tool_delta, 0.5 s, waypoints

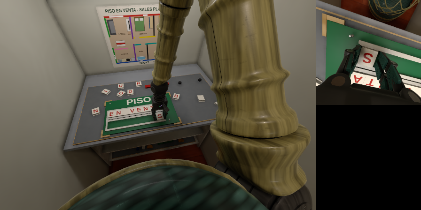R 9 608 462, 1 100 0, -98 1 -21, 51. Head -25 48. Camera 649, 0 74 67, 100 0 0

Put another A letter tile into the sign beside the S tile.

R483495467500500486506
